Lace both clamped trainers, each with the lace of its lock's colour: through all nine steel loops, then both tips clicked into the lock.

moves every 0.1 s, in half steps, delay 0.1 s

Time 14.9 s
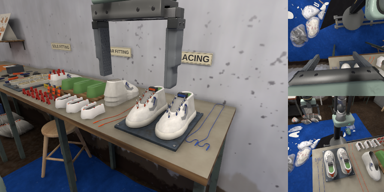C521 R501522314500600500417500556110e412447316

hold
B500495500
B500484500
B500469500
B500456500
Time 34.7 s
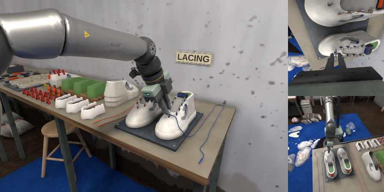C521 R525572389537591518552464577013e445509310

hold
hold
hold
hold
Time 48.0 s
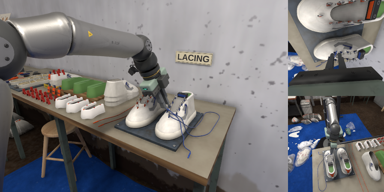C521 R524571398541590515552464578013e446511317

R506528510
R507524506
R501510502
R500502500
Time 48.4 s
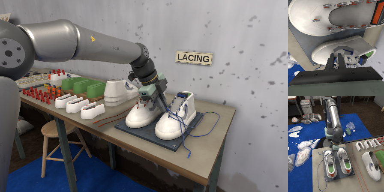C521 R525576400544589512552464578013e447512320

hold
R500500500500500500488
hold
hold
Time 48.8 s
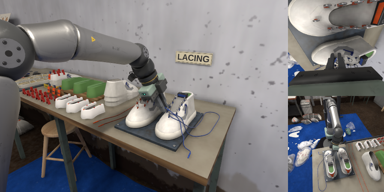C521 R525576400544589512552464578004e447512321

hold
hold
hold
R489498510
R473496516500494498500
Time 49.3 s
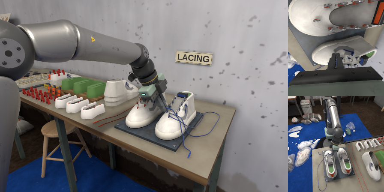C521 R525576400544589512552464578003e447512321

R458488521497470495500
R455480518492444492500
R473478502484424488500
R497480485481412483500
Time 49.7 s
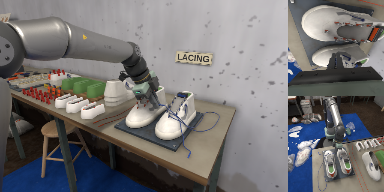C521 R517574404543588519532465588003e443511317

R512482474480408483500
R517486473478408482500
R523492475478410482500
R527496476480410481500
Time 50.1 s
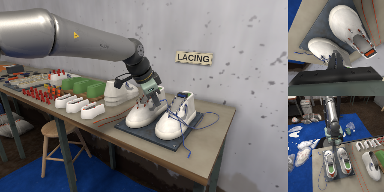C521 R518570400537587533464480591003e442509309

R532498477479410476500
R536500478480408472500
R542500479480408471500
R549500477481408469500
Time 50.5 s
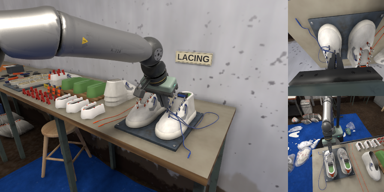C521 R525570394526587542413503548003e445509307

R555502476479406468500
R560504475478408470500
R572516476480418472500e571528511
R586532478480432472500e581534514
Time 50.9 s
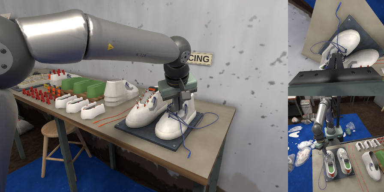C521 R537570389516589543406527479003e456512310

R596534468482456479500
R596524451487480487500
R600516434491498494500
R604510427495512497500
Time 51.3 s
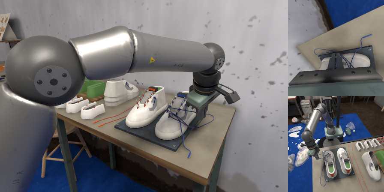C521 R557576381515592536424534444003e472519312

R588510433496518499500
R560510447498522501500
R498520475500536518500
R434532502501556539500
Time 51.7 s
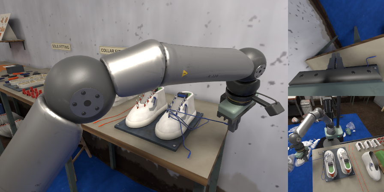C521 R576578367519593531418533452003e482525311

R397548518503570546500
R390562519504576542500
R412560505504574528500
R442552492502566511500
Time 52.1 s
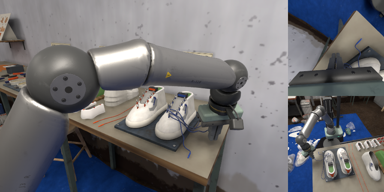C521 R557589369505596528400505500003e474521313

R469534482500542502500
R489514479500516500510
R497504485500504502509
R499500494
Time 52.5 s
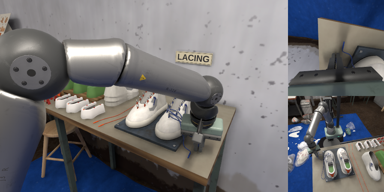C521 R549597366509596526405500532013e465516311

R500500500500498500500
hold
R500488500489500503500
R501472502475500508500
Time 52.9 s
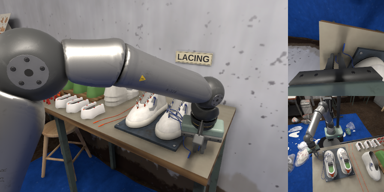C521 R549597365509596527405500532012e465516311

R508472525
R515480547502500499500
R513490540509500496500
hold
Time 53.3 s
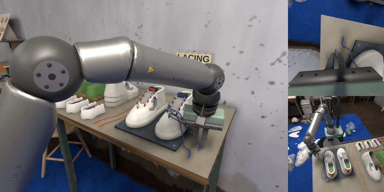C521 R550591371506598518405500532012e469519316

hold
R500500500
hold
R504510501500510500500
R508522502500520500500
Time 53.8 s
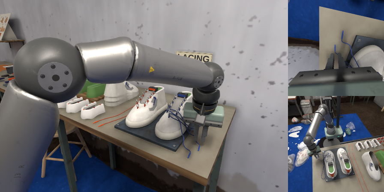C521 R551591373507598520405500532012e469519316

R505528503500516500500
R501524502
R500516500500502500500
R500510500
